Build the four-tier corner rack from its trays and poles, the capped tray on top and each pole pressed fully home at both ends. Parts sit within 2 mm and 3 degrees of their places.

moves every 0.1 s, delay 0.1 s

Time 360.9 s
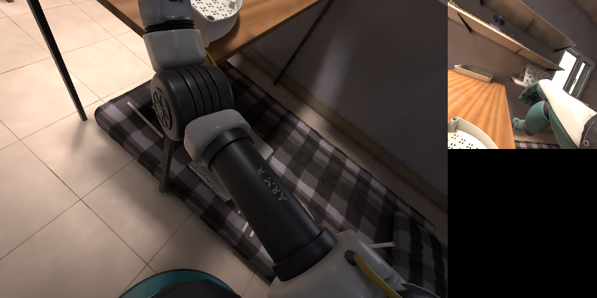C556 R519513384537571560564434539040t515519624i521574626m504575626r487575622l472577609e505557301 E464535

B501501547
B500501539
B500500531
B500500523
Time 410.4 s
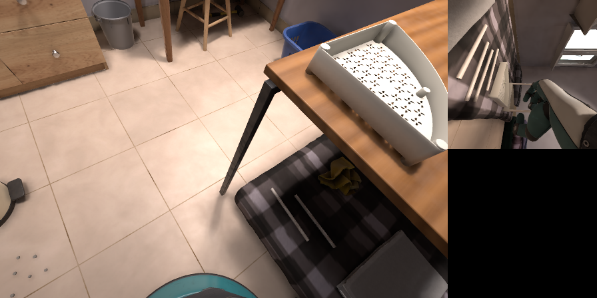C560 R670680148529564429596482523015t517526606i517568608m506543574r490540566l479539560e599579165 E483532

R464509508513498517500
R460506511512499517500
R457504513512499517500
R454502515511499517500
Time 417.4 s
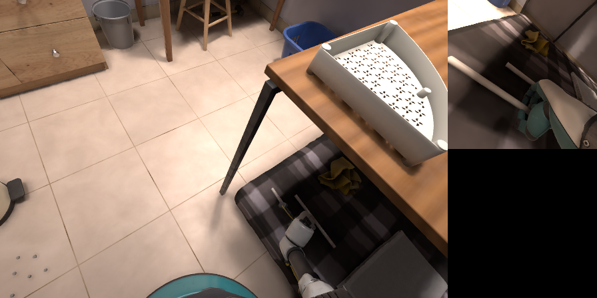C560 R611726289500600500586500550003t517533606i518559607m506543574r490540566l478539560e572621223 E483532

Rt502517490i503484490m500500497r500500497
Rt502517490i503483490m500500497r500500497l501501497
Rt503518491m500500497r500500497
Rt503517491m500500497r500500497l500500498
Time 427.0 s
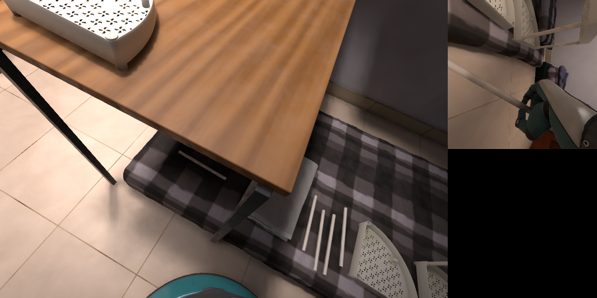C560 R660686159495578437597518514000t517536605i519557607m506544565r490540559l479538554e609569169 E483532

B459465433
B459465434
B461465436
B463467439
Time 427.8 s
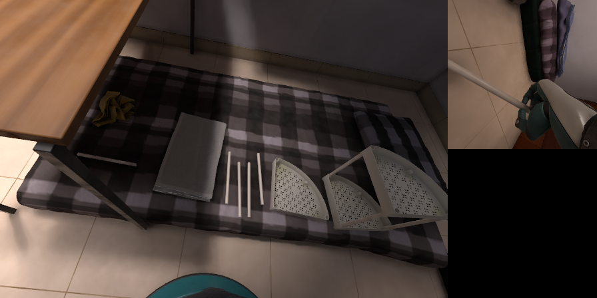C560 R660686159495578437597518515000t517536605i519557607m506544565r490540559l479538554e609569170 E483532

B477479461
B481482468
B484485473
B488489479
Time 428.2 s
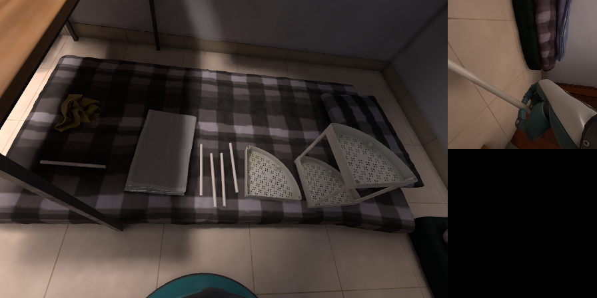C560 R660686159495578437597518515000t517536605i519557607m506544565r490540559l479538554e609569170 E483532

B492492486
B496496493
hold
hold
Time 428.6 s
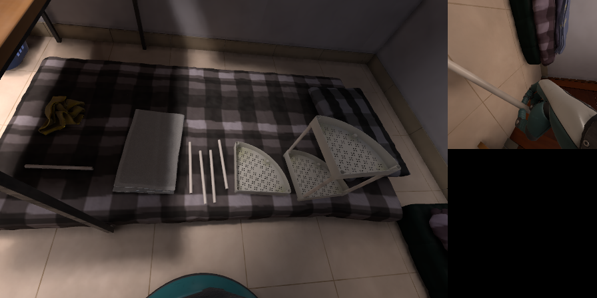C560 R660686159495578437597518515000t517536605i519557607m506544565r490540559l479538554e609569170 E483532

hold
hold
R499499501
R495502507501497502500
R489506516503494505500
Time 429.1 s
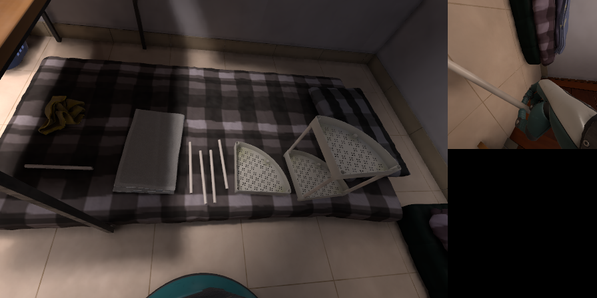C560 R660686159495578437597518515000t517536605i519557607m506544565r490540559l479538554e609570170 E483532

R483510526504491508500
R478512534506489509500
R473513540507487510500
R470513543507486511500
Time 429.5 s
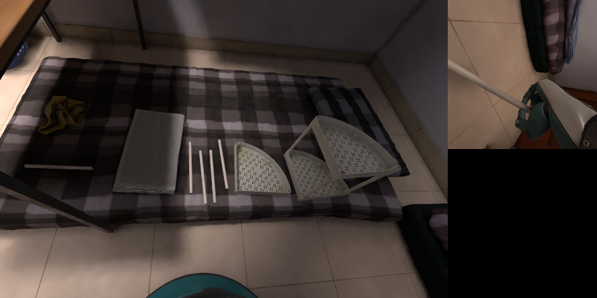C560 R653691171495581442592527529000t517536605i519557607m506544565r490540559l479538554e609570170 E483532

R468512544508486511500
R468510545508486511500
R467507544508486510500
R468505545508486509500
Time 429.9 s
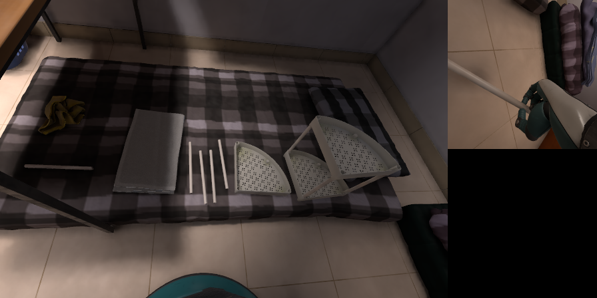C560 R640697190493586449579536550000t517536605i519557607m506544565r490540559l479538554e609573172 E483532

R468503544509487509500
R467502546509487508500
R467500545509487507500
R466498546509487507500
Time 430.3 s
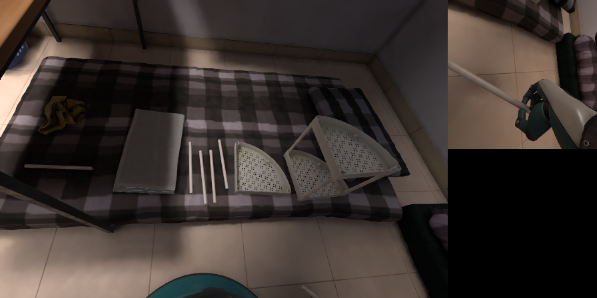C560 R627699210492591459563537569000t517536605i519557607m506544565r490540559l479538554e609576174 E483532

R468495545509488507500
R468493545510488506500
R469492545510488505500
R469490545510488504500
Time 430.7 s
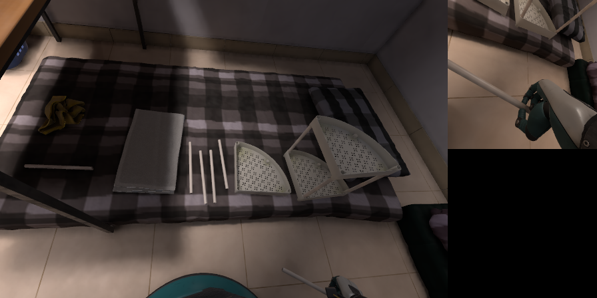C560 R614697229490595469546532583000t517536605i519557607m506544565r490540559l479538554e608579176 E483532

R470488546511488504500
R471486546511488503500
R472484546511489503500
R473482547511489502500
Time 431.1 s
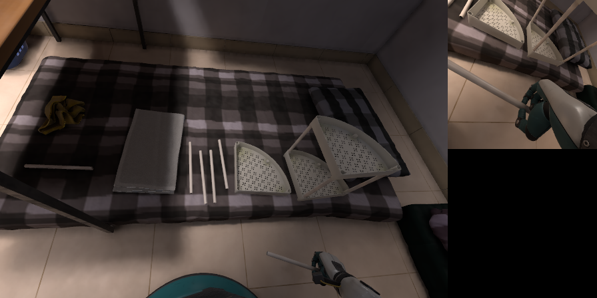C560 R602693249490598482529520593000t517536605i519557607m506544565r490540559l479538554e608584179 E483532

R474481546511490501500
R475480546511490501500
R477478545511490500500
R478476545512491499500
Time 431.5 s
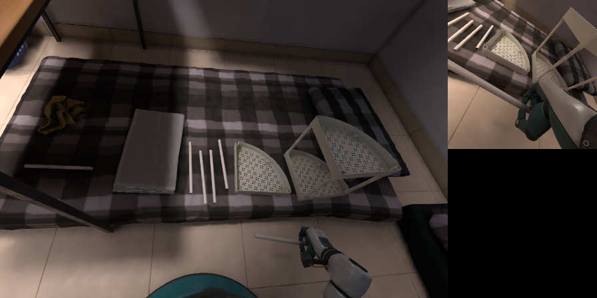C560 R592686269490599495515506599000t517536605i519557607m506544565r490540559l479538554e607589184 E483532

R479474545512491499500
R481473545512492498500
R483472545511492497500
R484470546511493496500
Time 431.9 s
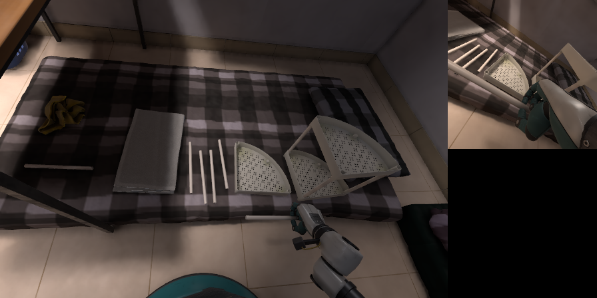C560 R584676288493599511502489599000t517536605i519557607m506544565r490540559l479538554e605595191 E483532

R486469545512493496500
R488468544512493495500
R491467544511494494500
R493466545511495494500
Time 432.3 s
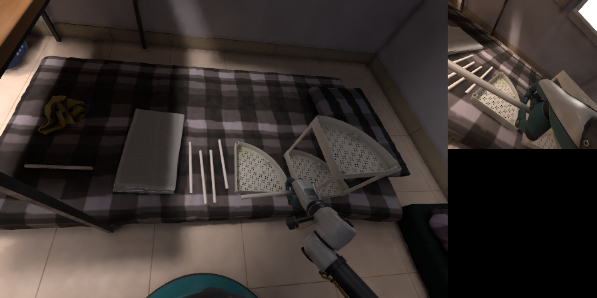C560 R579663308497597526491474596000t517536605i519557607m506544565r490540559l479538554e603600200 E483532

R496466544511496493500
R498465543510496492500
R500464543510496491500
R503463542509497490500
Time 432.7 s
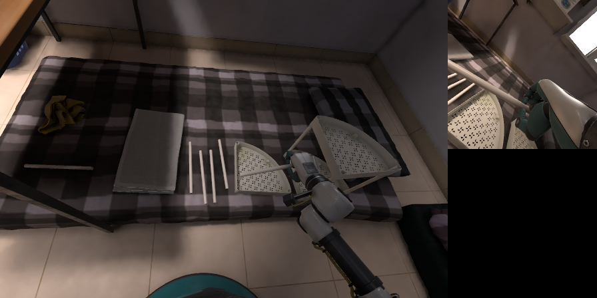C560 R578650327505592539481462591000t517536605i519557607m506544565r490540559l479538554e601604211 E483532

R506463542509498489500
R508462542508498488500
R511463540507499488500
R515463539506499487500
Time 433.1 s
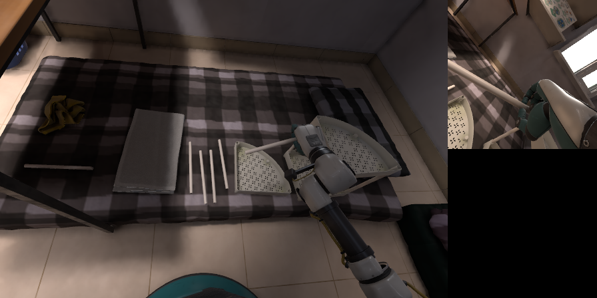C560 R582635345518585550471456585000t517536605i519557607m506544565r490540559l479538554e599606224 E483532

R518464537505500487500
R521463537505500486500
R525464536503500485500
R527465533502500484500
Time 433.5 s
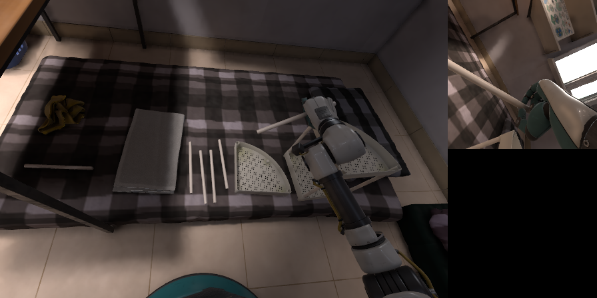C560 R590620361533577555463457582000t517536605i519557607m506544565r490540559l479538554e596604239 E483532

R530466531501501484500
R533466529500501483500
R537467526498501483500
R540469523497501483500
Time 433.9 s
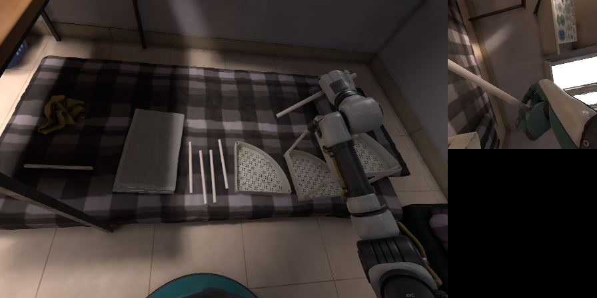C560 R604607374550567555454467582000t517536605i519557607m506544565r490540559l479538554e595599252 E483532

R543472520495501482500
R544476517494500482500
R541484513494500484500
R535495508494500487500
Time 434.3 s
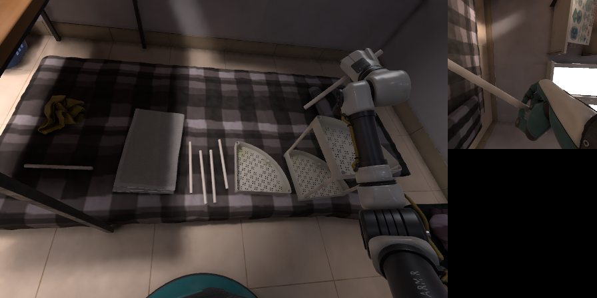C560 R623596382566557549449486585000t517536605i519557607m506544565r490540559l479538554e593591263 E483532

R522508503496500491500
R510515500
R502512499
hold
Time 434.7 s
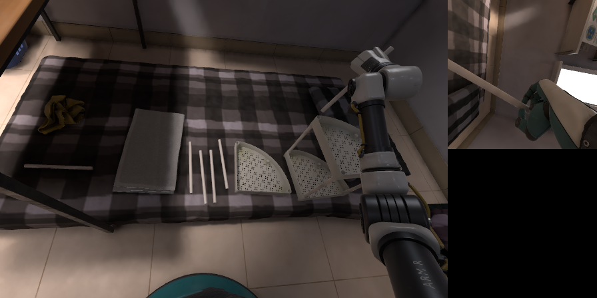C560 R632601384571553547448495585000t517536605i519557607m506544565r490540559l479538554e592590265 E483532

hold
hold
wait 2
R499497498
R499497497
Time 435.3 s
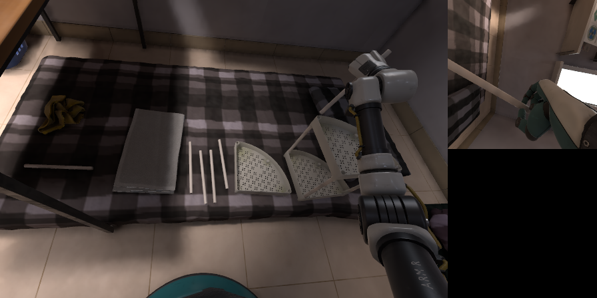C560 R632601384571552547448495585000t517536605i519557607m506544565r490540559l479538554e592590265 E483532

hold
R500497498
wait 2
R501502499500500499500
R502506500
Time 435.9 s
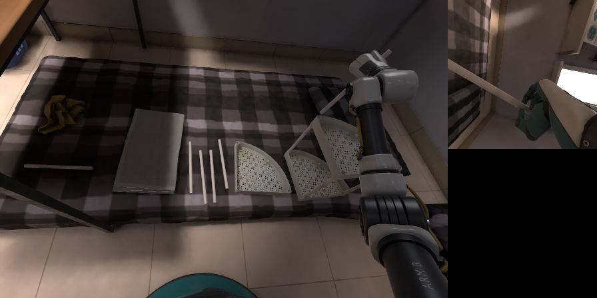C560 R632601383571552547448495585000t517536605i519557607m506544565r490540559l479538554e592590265 E483532

R503508500
R502507500501500499500
R501506499
R500506499
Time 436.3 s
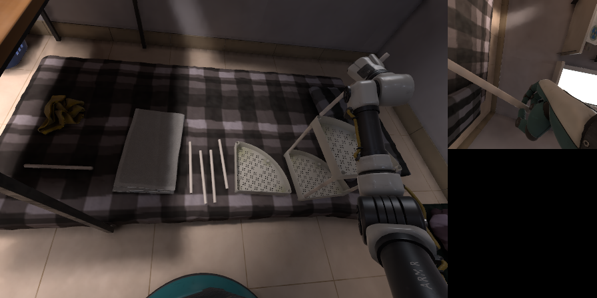C560 R633605384572551547448495585000t517536605i519557607m506544565r490540559l479538554e591591265 E483532

R500504499
R500502499
R501500500
R502499500
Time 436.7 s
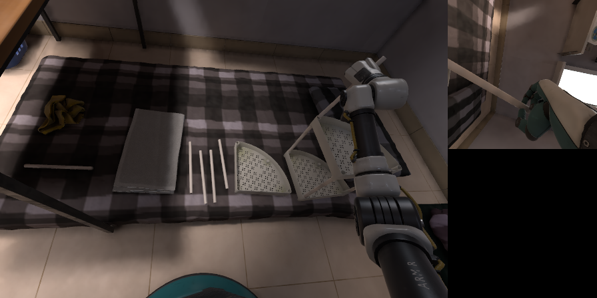C560 R633607384572551547448495585000t517536605i519557607m506544565r490540559l479538554e590591265 E483532

R503499501
hold
R497496497502500497500
R492493493505500494500
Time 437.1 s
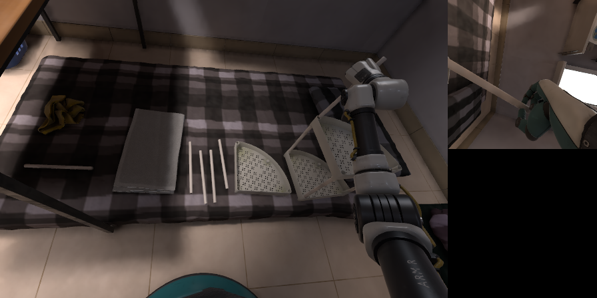C560 R634608385572551547448495585000t517536605i519557607m506544565r490540559l479538554e590591265 E483532

R488492491506500491500
R486492490507500490500
R485493489507500490500
R484493489507500490500
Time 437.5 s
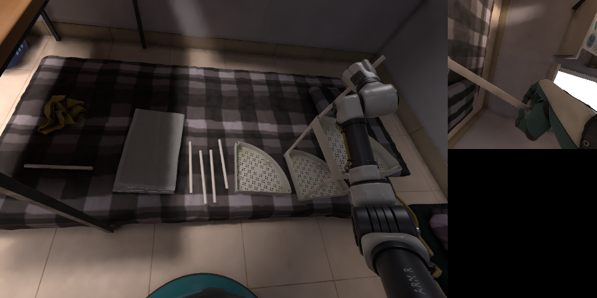C560 R630605382578537551447495585000t517536605i519557607m506544565r490540559l479538554e591597259 E483532

R485493489507500490500
R485494489507500490500
R486496489506500490500
R486497490506500491500
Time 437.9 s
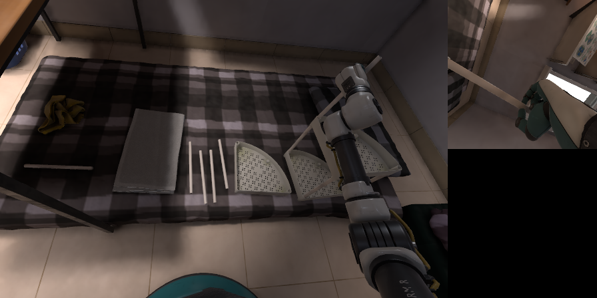C560 R624603378582521554446494584000t517536605i519557607m506544565r490540559l479538554e591601253 E483532

R487497491506500492500
R488498492505500493500
R490499493504500493500
R491499493503500494500
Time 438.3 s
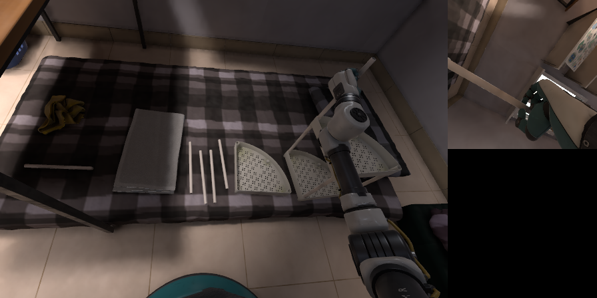C560 R619602375583508555446494584000t517536605i519558607m506544565r490540559l479538554e592603249 E483532

R493500494503500496500
R495500496502500498500
R499499498501500499500
hold
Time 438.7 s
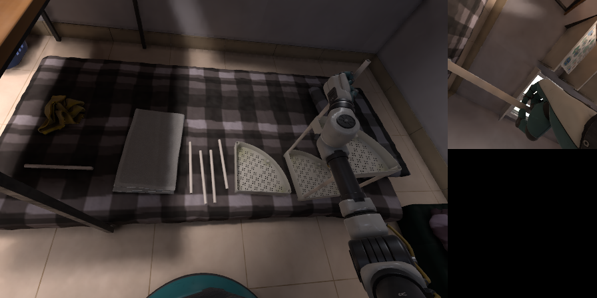C560 R616602373584502555445494583000t517536605i519558607m506544565r490540559l479538554e592604248 E483532

hold
R500499499
hold
hold
R501501499
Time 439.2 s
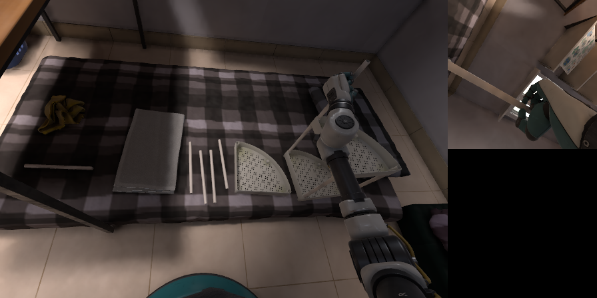C560 R616602373583501555445494583000t517536605i519558607m506544565r490540559l479538554e592603248 E483532

R501504498
R501506498
R501508499
R501510499
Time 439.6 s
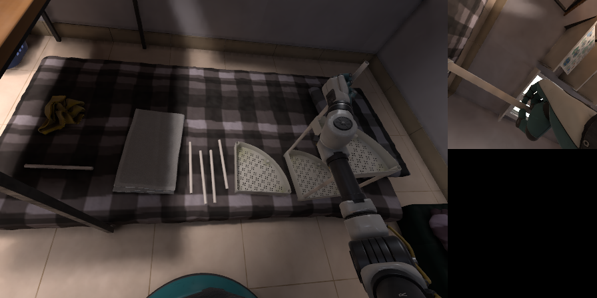C560 R616604373583501555445494583000t516536605i519558607m506544565r490540559l479538554e592604248 E483532

R501511499
R501511499
R501511499
R500508498
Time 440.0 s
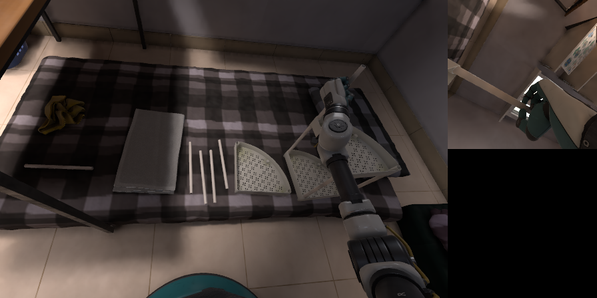C560 R616607373583501555445493583000t516536605i518558607m506544565r490540559l479538554e592604248 E483532

R500504498
R501502498
R501500499
hold
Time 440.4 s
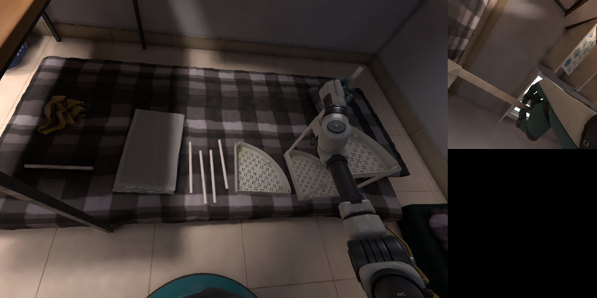C560 R616607373583501555445493583000t516536605i518558607m506544565r490540559l479538554e592604248 E483532

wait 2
Rt502509496i502491495
Rt499500500i500499500
Rt500498500i500502500
Rt500496500i499503499
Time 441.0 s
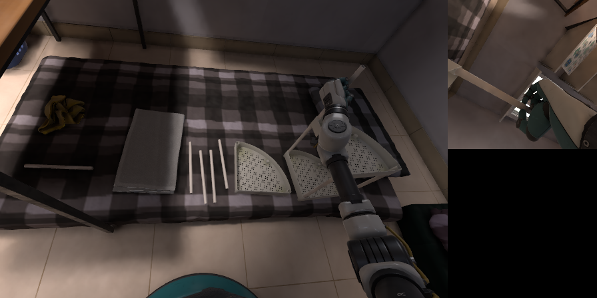C560 R616608373583502555445494583002t515534606i518560608m506544565r490540559l479538554e592604247 E483532

Rt500489500i499510499m500500502r500500502l500500501
Rt501489500i499512500m500500505r500500503l500500502
Ri499508500m500500506r500500504l500501504
Rt501498500m500500505r500501503
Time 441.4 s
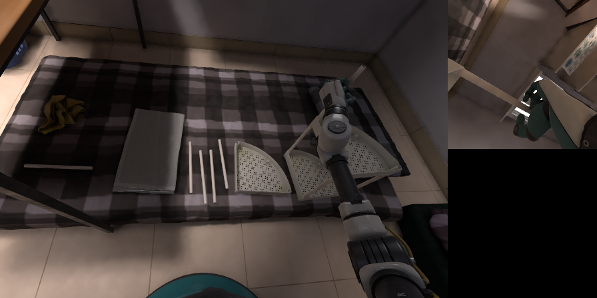C560 R616608373584501555445494583019t516523606i517571607m506543570r490540562l479538556e592604247 E483532

Rt501500501m500500504r500501503l500501503
Rr500500502
Rr500500502
hold
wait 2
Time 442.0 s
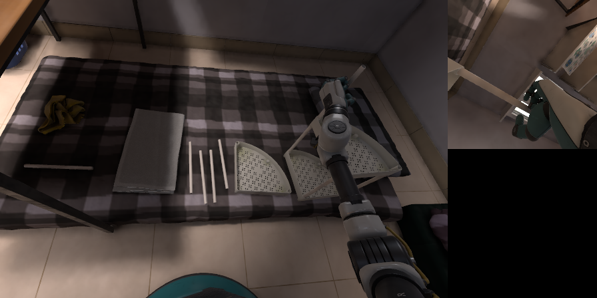C560 R616608373584501555445494583019t517523607i517571607m506543574r491541566l479539559e592604247 E483532

R495497496
R488497491500500501500
R482495487
R479491485
R479483485
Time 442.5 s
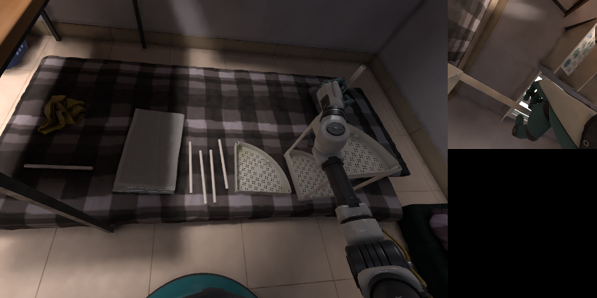C560 R611607370583502555445493583019t517523607i517571607m506543574r491541566l479539559e590607243 E483532

R481474486
R484471489
R487475491
R492483494
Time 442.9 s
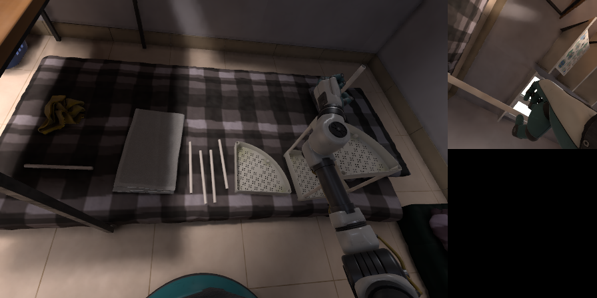C560 R604598365583502555445494583019t517523607i517571607m506543574r491541566l479539559e589608241 E483532

hold
hold
hold
hold
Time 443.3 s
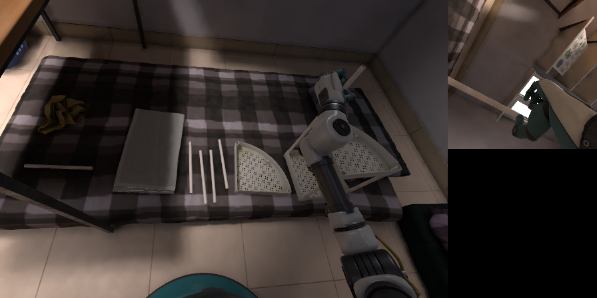C560 R603595364584502555445494583019t517523607i517571607m506543574r491541566l479539559e589608241 E483532

R496506494499499498500t500503500i500497501
R492515487498498497500t500504499i500497499
R489527480496498497500t500502500i500497500
R487533475495497496500t500504499i501496499m500500499r499500499l500500499
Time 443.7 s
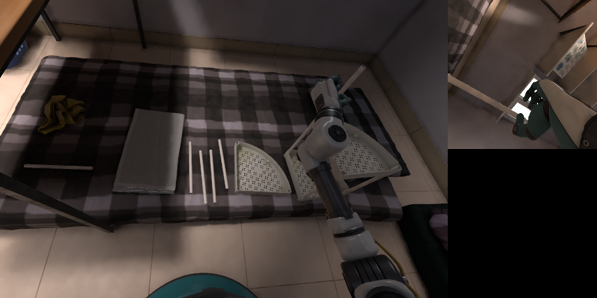C560 R600602360583502556444498583015t517526606i517568607m506543574r491541566l479539559e589610236 E483532

R487539470494497496500t500500501i500500501m500500501r499500500l500500501
R488541466493497497500t500502499i500497499m500500499l500500499
R491541464492498498500t500498500i499501500m500500501r500500501l500500501
R493540463492499499500
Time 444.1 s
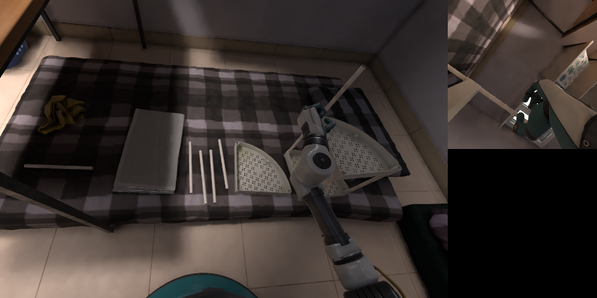C560 R595619347580504560440508580012t517527606i517566607m506543574r490540566l478539559e590612223 E483532

R496540462492501500500i500502501
R499539462493501501500
R502538461492502502500
R504537460492503503500
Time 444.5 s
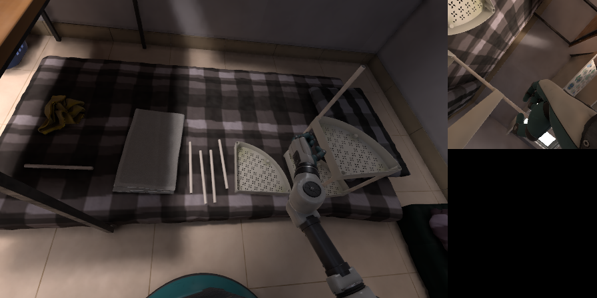C560 R594636331581511558441517579015t517526606i517568608m506543575r490540566l478539560e590613210 E483532

R506536459492505504500
R509535459493506504500
R512533459493507504500
R514532459493508505500
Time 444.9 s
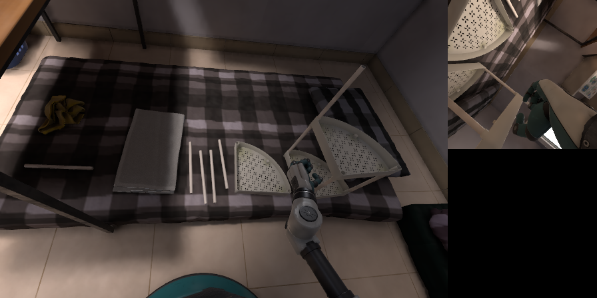C560 R598652314584522550446522582015t517526606i517568608m506543575r490540566l478539560e590611198 E483532

R515531459493509506500
R517530459493510505500
R518529459493510505500
R520528458494511505500
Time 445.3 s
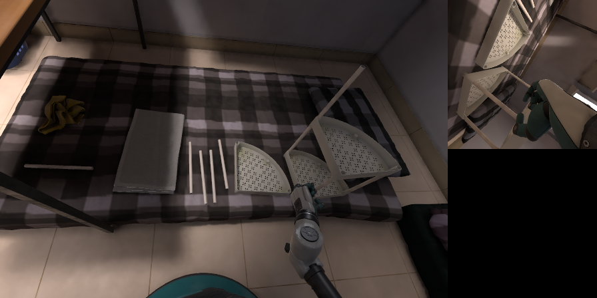C560 R604666297588533535456526586015t517526606i517568608m506543575r490540566l478539560e590608190 E483532

R521527459495512505500
R523526458495513505500
R523525459495514504500
R524523458495515504500
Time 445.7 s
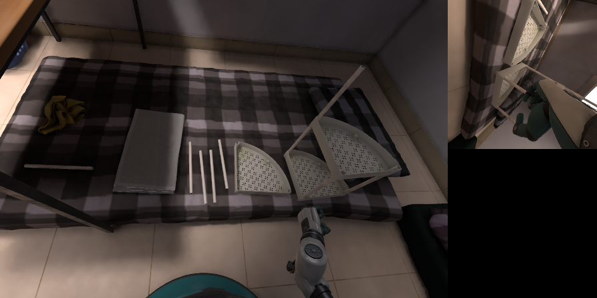C560 R614677279590541517470530590015t517526606i517568608m506543575r490540566l478539560e590605185 E483532

R525522458496515503500
R527521458496515503500
R527520458497515503500
R528518458497516502500
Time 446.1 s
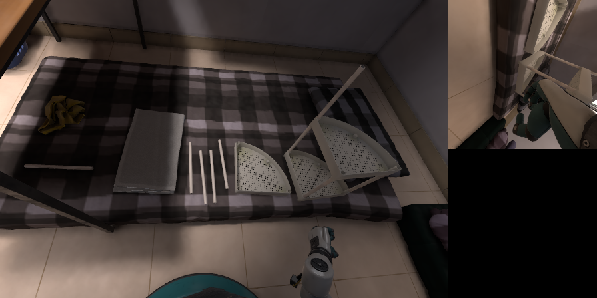C560 R624687261589546495488534593015t517526606i517568608m506543575r490540566l478539560e591603182 E483532

R529516457498516501500
R530515457498516500500
R531513456499516500500
R532512457500516499500
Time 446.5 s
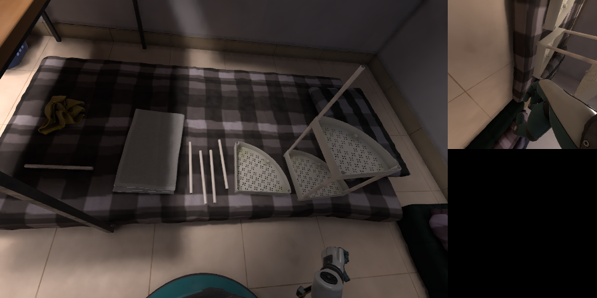C560 R636694242585546474509536593015t517526606i517568608m506543575r490540566l478539560e592601180 E483532

R533509457500516498500
R534508457500516498500
R535505458501515498500
R535503458501514497500
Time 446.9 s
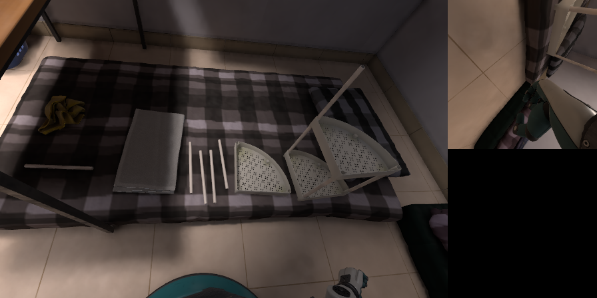C560 R650698223578544456530535589015t517526606i517568608m506543575r490540566l478539560e594600181 E483532

R536500458502513496500
R537499459502512496500
R538496459502511496500
R538494460502510496500
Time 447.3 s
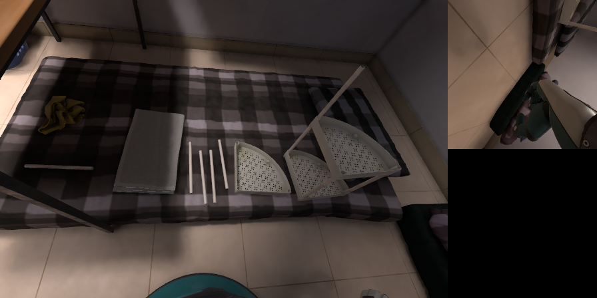C560 R665699205571542444547531583015t517526606i517568608m506543575r490540566l478539560e595600183 E483532

R536491462502509497500
R532490466502508498500
R525491473501506498500
R518493480
